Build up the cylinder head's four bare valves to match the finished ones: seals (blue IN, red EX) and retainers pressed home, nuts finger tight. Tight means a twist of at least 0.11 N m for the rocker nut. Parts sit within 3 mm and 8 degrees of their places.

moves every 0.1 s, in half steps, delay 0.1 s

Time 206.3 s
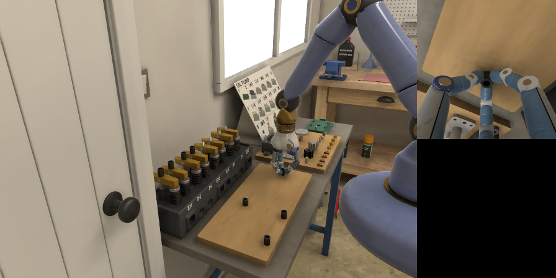C524 R561639493501600501411501546012t500486646i512507646m488507646e594508464

R490450499500490500500t500520489i476486483m524486483
R476430499500478500500t500518489i477487484m523487484
R453428497500456498500t500517490i479487485m522487485
R435436496498438498500t500516491i480488486m521488486
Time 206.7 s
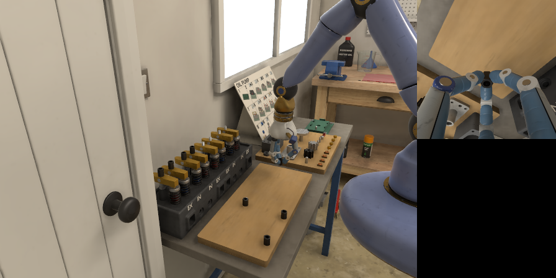C524 R557627493501600501406500535010t500488646i511507646m488507646e598503460

R423450495498430498500i480488487e499506508
R423460495498428500500t500515492m520488487
R423464497500428500500
R423466495500428500500
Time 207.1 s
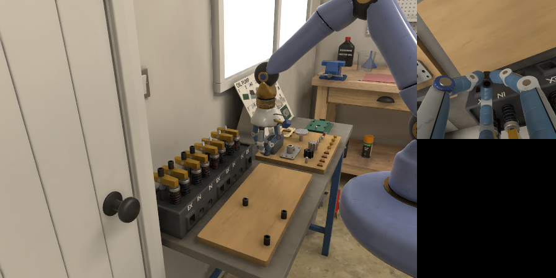C524 R539616492501600501403501477010t500488646i511507646m488507646e597505461

R423466495500428500500
R423468495500430500500t500515492i481488488m519489488
R423468495500428502500t500514492i482489488
R423468495500428502500
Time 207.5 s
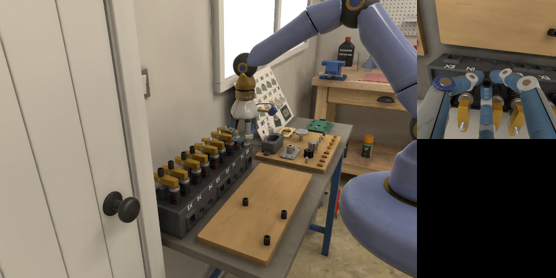C524 R523609491501600501428501431010t500488646i512507646m488507646e591510464

R425466497500430500500
R423466497500428500500
R423468495500428502500
R425470495500430502500
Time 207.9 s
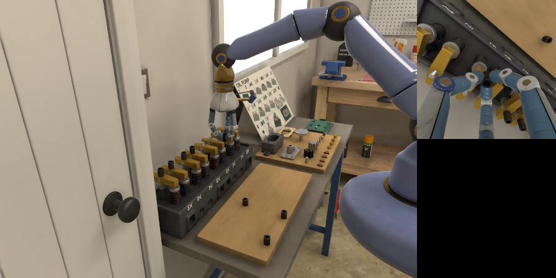C524 R508602491501600500467500406010t500488646i512507646m488507646e584517466

R431476496502434500500
R437486497502442500500
R455498497502460502500
R476506499500476502500
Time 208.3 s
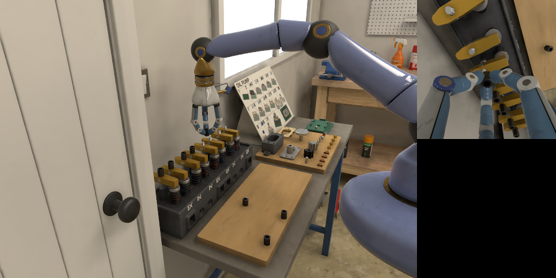C524 R494598490501600500512500401010t500488646i512507646m488507646e573527466

R490506499500488502500
hold
hold
hold
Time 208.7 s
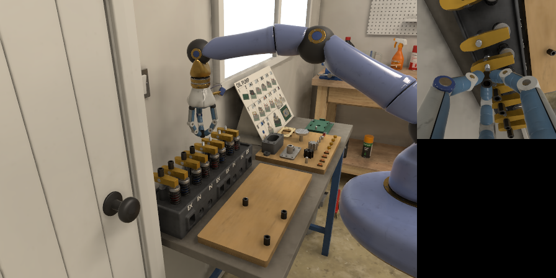C524 R492599489500600500520500402010t500488646i512507646m488507646e570530465

R502506500
R502512500502502498500
R500516500
R500518500500500498500
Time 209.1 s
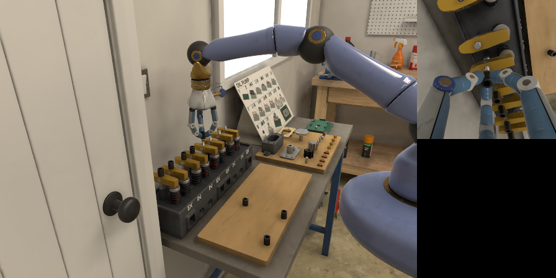C524 R492601490501600501519501402010t500488646i512507646m488507646e570530465

R500518500
R500516500
R500514500
R500510500502506500500
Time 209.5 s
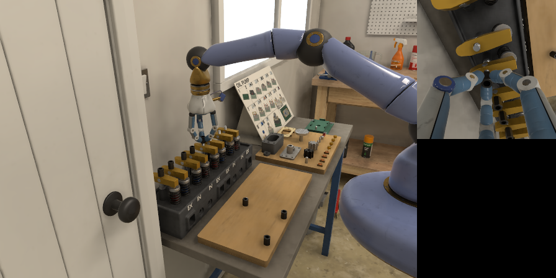C524 R492605489501600501519500402010t500488646i512507646m488507646e569532466

R500506500500542500500
R500502500500582502500
R500500500500602502500e499494494
R500500500500604502500t500515491i481488487
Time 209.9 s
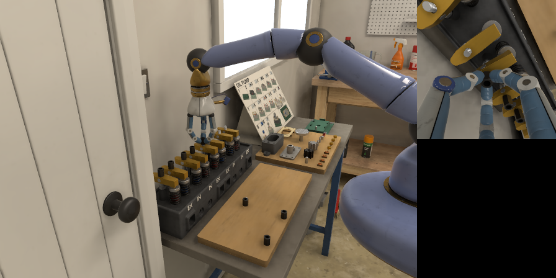C524 R492606489501600501480501402010t500488646i512506646m489507646e569531465

R500500502500604502500
R500500500500604502500
R500500502498604502500t500516491i479488486m520488487
R500498502498604502500t500517490i478488485m520487486
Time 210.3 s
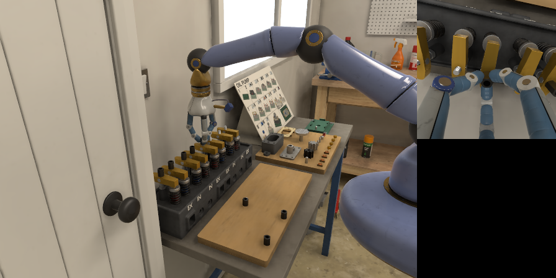C524 R492606489501600501417501444010t500487646i512506646m489507646e568530463

R500498502500604502500t500518490i477488485m521487486
R500498502500604500500
R500498502498604500500m520487486
R500498502500598502500
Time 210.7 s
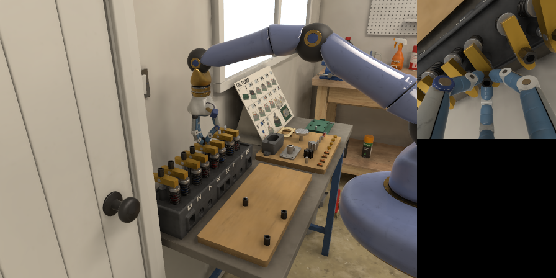C524 R492606490501600500401501517010t500487646i512506646m489507646e567528460

R500498502500562502500t500517490i478489485
R500498502500524500500i478489486m519488487
R500498502500504500500
hold
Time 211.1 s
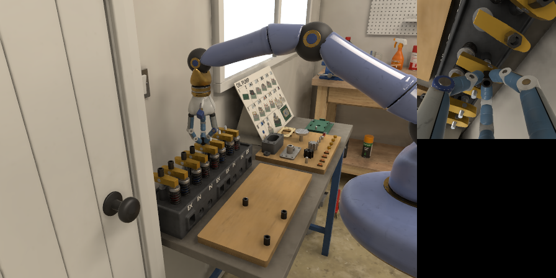C524 R492606490500600500415500553010t500487646i512506646m489506646e566527458

Rt500513493i483492490m514491491
Rt500504498i494497497m505497497
Rt500499500i501500500m499500500
Rt500499500i501501500m499501500
Rt500499500i501501500m499501500
Rt500498500i501501500m498501500
Rt500494500i504503500m495503500
Rt500492500i505505500m493503501
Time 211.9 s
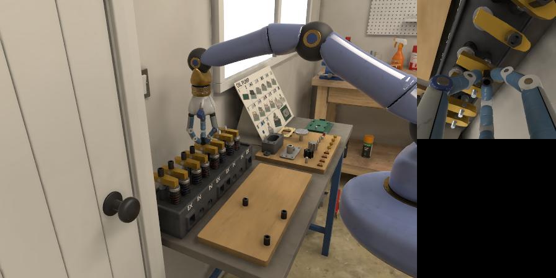C524 R492605490500600500415500552016t500484646i516507647m487508646e566527458

Rt500494500m494503500
hold
R496498498i501501500m498501500
R480496498500498500500
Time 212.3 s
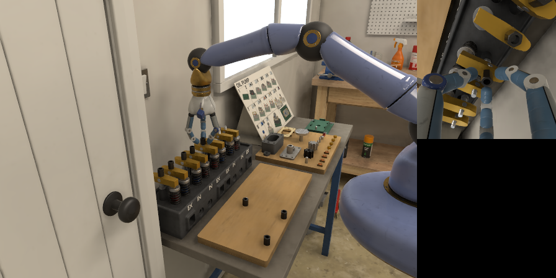C524 R492605490500600500415500552029t500477646i520511647m481511646e566527458

R464496500
R462500502500498500500
R470500506
R484500516t500506499
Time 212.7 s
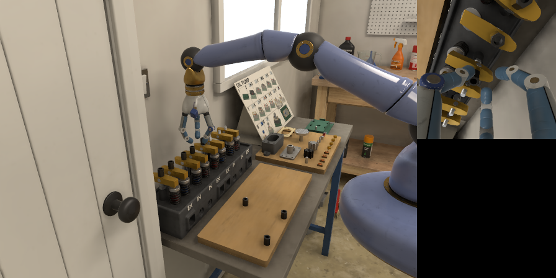C524 R487605490500600500414500551033t500472648i520512647m480511646e561535457

R493500525t500507498
R504502532t500507498
R516502534t500506498
R525500527
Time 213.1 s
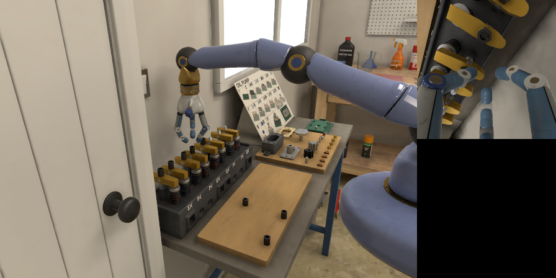C524 R484605492500600500414500551028t500480645i520512647m480511646e557542457

R525500511t500497502
R520500498t500496502
R517500488t500496501
R508500479t500495501
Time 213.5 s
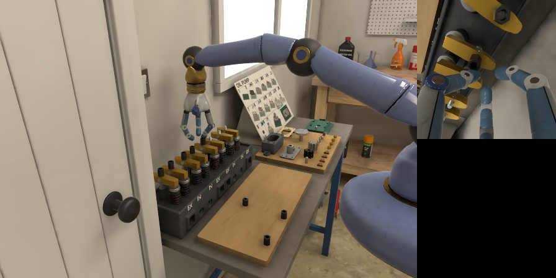C524 R489605496500600500414500551027t500481645i520512647m480511646e562534459

R499500472t500495502
R489500471t500496502
R477500473t500498501
R472500487t500503499
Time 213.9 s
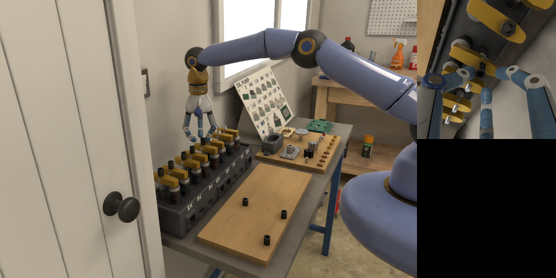C524 R490605492500600500414500551033t500473648i520512647m480511646e563532458

R476500503t500505498
R484500516t500506498
R491500523t500508497
R504500532t500509497
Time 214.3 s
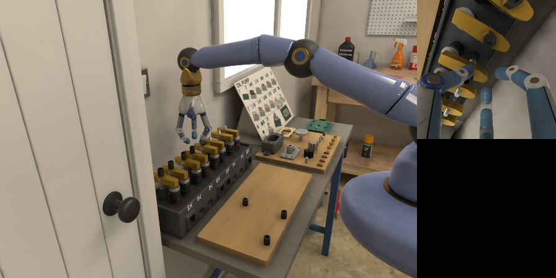C524 R484605490500600500414500551034t500471648i520512647m480511646e558538457

R514500535
R524500535t500508498
R532500534
R536500530t500508497
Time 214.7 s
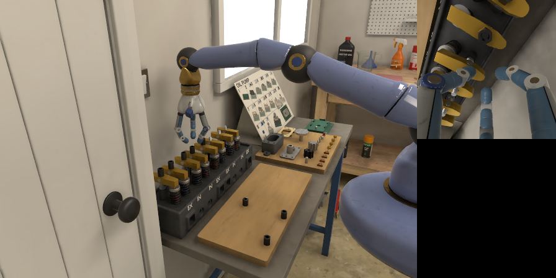C524 R484605491499600498414500552031t500475647i520512647m480511646e558540457

R535500524t500505498e528466515
R530498517t500501499e521474510
R523498511
R513496509t500494502
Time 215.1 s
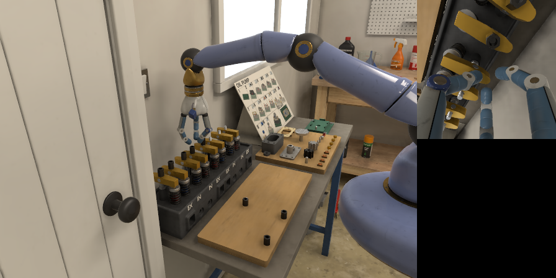C524 R487606489499600499415500552023t500487643i520512647m480511646e563533458

R503496506t500490503
R493496509t500488504
R489498513t500488504
R492498521t500490503
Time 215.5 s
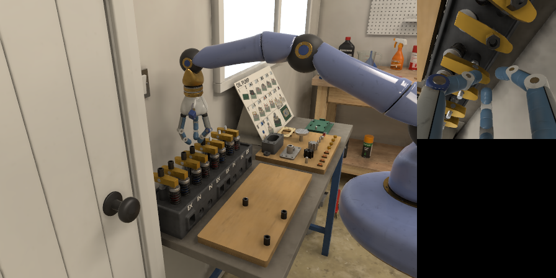C524 R485605490500600500414500552028t500480645i520512647m480511646e560537458

R497500529t500493502
R508502533t500495502
R518502536
R529502537t500499501
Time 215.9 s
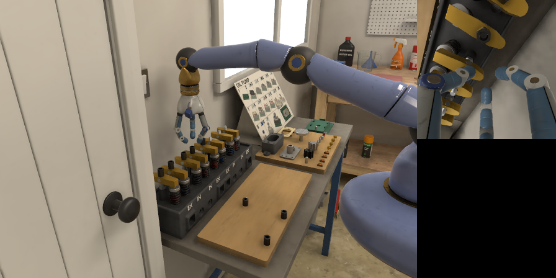C524 R483605491500600499414500552032t500473647i520512647m480511646e557542457

R536502536
R540502530t500499500
R539502524
R534502516t500494502
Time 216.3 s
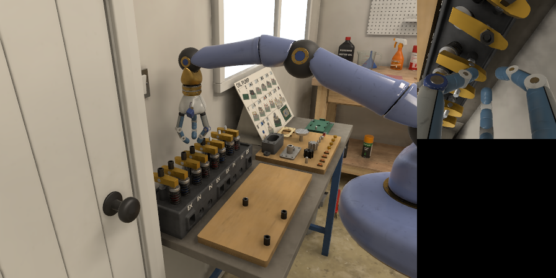C524 R485605490499600498415500553027t500481645i520512647m480511646e561535458

R525500511t500491503
R515500506t500487504
R505500505t500485505
R495500509t500484505
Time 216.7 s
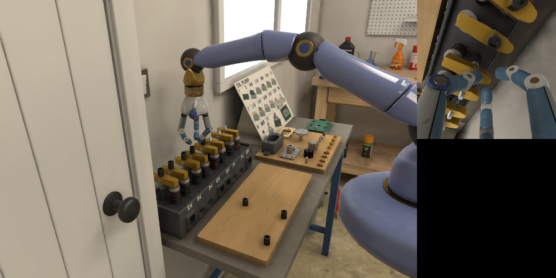C524 R487605489499600499415500552027t500482645i520512647m480511646e562534458

R488500514t500489503
R486502520t500497501
R493502527t500502499
R504502532t500508498
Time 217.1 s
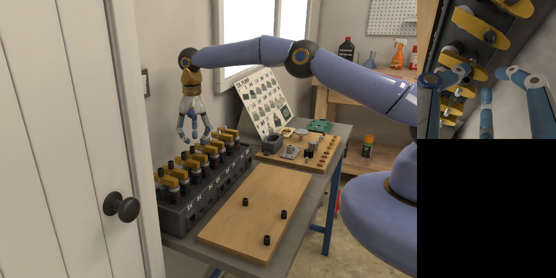C524 R485605491500600499414500552038t500464650i520512647m480511646e559539458

R512504535t500513497
R523504538t500518496
R524502531t500523495
R519500508t500524494
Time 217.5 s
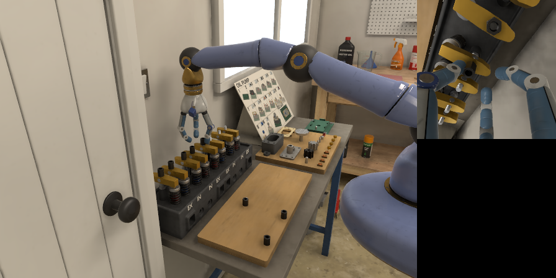C524 R487605495501600500414501552040t500461650i520512647m480511646e560540459

R516498486t500509497
R519500470t500499501
R518502462t500494502
R510500467t500492503
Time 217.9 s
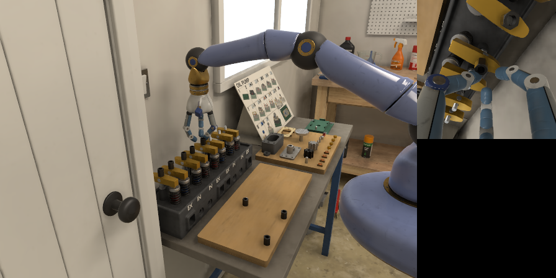C524 R491606494500600500414500551025t500483644i520512647m480511646e564531460

hold
Rt500499500
R500500502
R498500500
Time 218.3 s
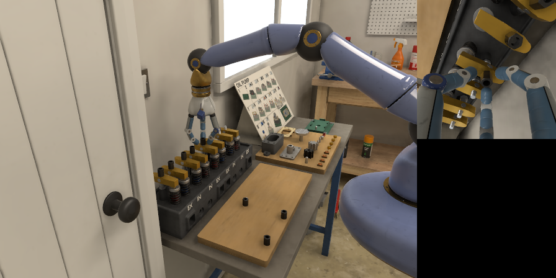C524 R492606490500600500414500551030t500476647i520512647m480511646e566527458

R480496500
R462494500
R462496502
R473500507
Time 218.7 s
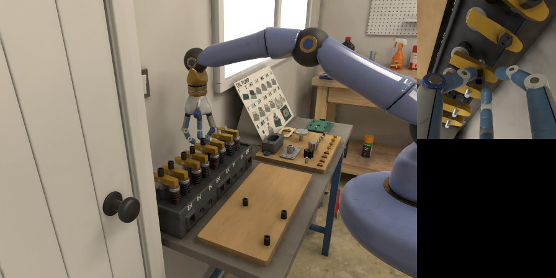C524 R488605490500600500414500551032t500474647i520512647m480511646e562532458

R484500518t500506499
R491500525t500507498
R504500532t500508498
R516502534502500500500t500507498
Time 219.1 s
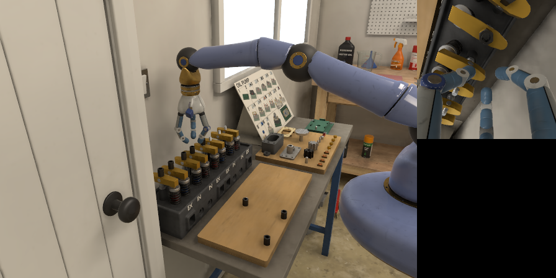C524 R484605491500600499414500551032t500473648i520512647m480511646e558541457

R526500535t500508498
R532500528
R524500501t500497501
R514498484t500496501
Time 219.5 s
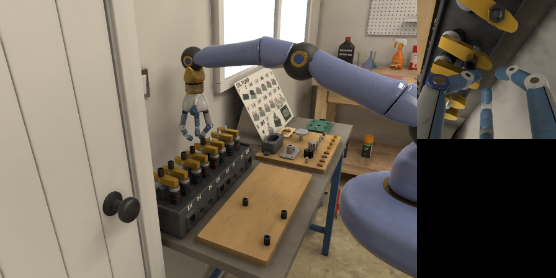C524 R488605497500600500415500552026t500482645i520512647m480511646e560539460

R508498479t500495501
R501500474t500494502
R489500473t500495502
R477500473t500496501
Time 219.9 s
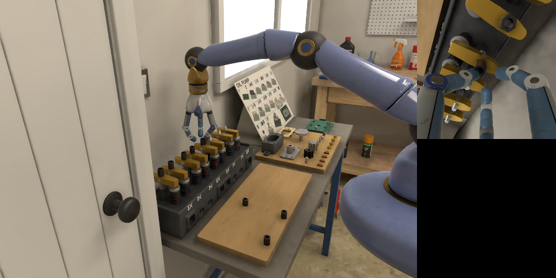C524 R490605494500600501414500551029t500478646i520512647m480511646e563532459

R472502485t500502499
R474502501t500505498
R484500516t500507498
R491500523t500508498
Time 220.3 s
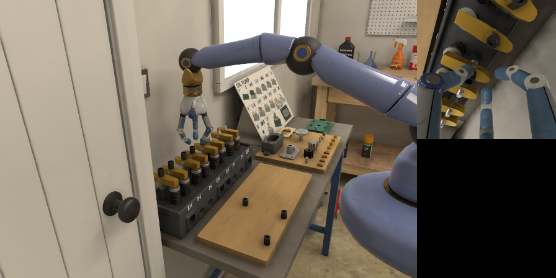C524 R485605490500600500414500551034t500470648i520512647m480511646e559537457

R504500532t500509497
R514502535t500508498
R524500535t500509497
R533500536t500509497
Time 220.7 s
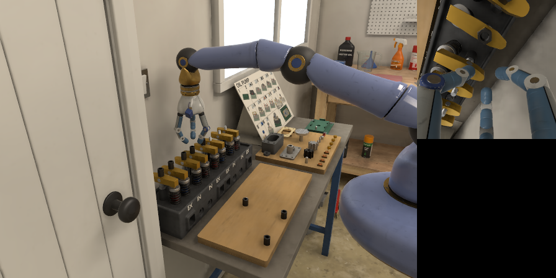C524 R484605491500600499414501552032t500473647i520512647m480511646e558541457

R536500530t500509497
R535500526
R530498519t500503499
R523498511t500499500
